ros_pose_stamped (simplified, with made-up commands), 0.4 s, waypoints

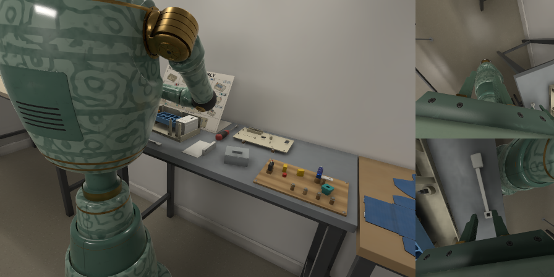R 304 17 894, 0 0 -100, -97 25 0, 32. L 254 387 1023, 0 0 -100, 61 -79 0, 38. Base. Camera -573 -494 1332, 88 21 -42, 26 -96 7
right_pose: {position: {x: 0.3041, y: 0.0168, z: 0.8940}, orientation: {x: -0.611, y: 0.791, z: -0.003, w: 0.000}}
right_gripper: {position: 0.0320}
left_pose: {position: {x: 0.2541, y: 0.3874, z: 1.0234}, orientation: {x: 0.947, y: 0.321, z: 0.000, w: 0.001}}
left_gripper: {position: 0.0381}
base: {forward: 0.0000, left: 0.0000, turn_left: 0.000}

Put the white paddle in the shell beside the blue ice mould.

right_pose: {position: {x: 0.2962, y: 0.0185, z: 0.8740}, orientation: {x: -0.610, y: 0.792, z: -0.001, w: 0.005}}
left_pose: {position: {x: 0.2541, y: 0.3873, z: 1.0233}, orientation: {x: 0.947, y: 0.321, z: 0.000, w: 0.001}}
base: {forward: 0.0000, left: 0.0001, turn_left: 0.000}
